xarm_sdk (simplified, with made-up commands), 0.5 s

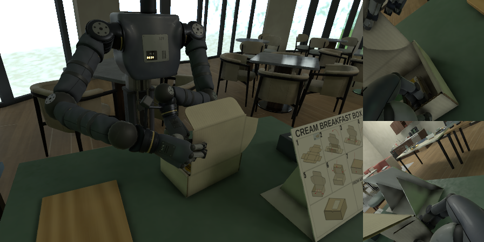R 605 -104 962, -22 91 -36, 98 21 -6, 9, tips 15 33 124, 23 57 125, 6 57 125, -10 43 56, -22 41 51. L 447 -103 840, -8 -3 -100, -100 -5 8, 1, tips 15 -43 123, 22 -59 123, 6 -59 123, -10 -43 56, -22 -42 51. Base. Camera 1042 -454 1311, -75 49 -44, 53 85 3
right.set_servo_cartesian([605.5, -103.6, 962.2, -171.1, -68.9, 94.1])
right.set_gripper_position(76)
right.move_thumb(14.8, 33.5, 123.8)
right.move_index(23.4, 57.0, 124.8)
right.move_middle(6.1, 57.2, 125.2)
right.move_ring(-10.1, 42.9, 56.1)
right.move_little(-21.7, 41.4, 50.6)
left.set_servo_cartesian([447.0, -102.6, 840.5, 175.5, -1.2, -86.8])
left.set_gripper_position(11)
left.move_thumb(14.8, -42.7, 123.3)
left.move_index(22.5, -59.1, 123.3)
left.move_middle(6.4, -58.9, 123.0)
left.move_ring(-10.0, -43.0, 55.9)
left.move_little(-21.7, -41.7, 51.2)
base.move(0.0, 0.0, 0.0)

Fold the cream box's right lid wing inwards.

right.set_servo_cartesian([599.4, -124.4, 959.3, -174.3, -68.8, 101.2])
right.set_gripper_position(420)
right.move_thumb(14.7, 13.0, 124.2)
right.move_index(23.6, 76.6, 124.8)
right.move_middle(6.2, 75.4, 125.2)
right.move_ring(-9.9, 41.1, 61.1)
right.move_little(-20.9, 38.2, 56.3)
left.set_servo_cartesian([444.0, -99.1, 827.5, 174.9, 0.0, -86.3])
left.set_gripper_position(430)
left.move_thumb(14.8, -16.5, 124.2)
left.move_index(23.6, -80.3, 125.4)
left.move_middle(6.5, -78.6, 125.1)
left.move_ring(-9.9, -40.9, 63.3)
left.move_little(-22.0, -40.7, 55.9)
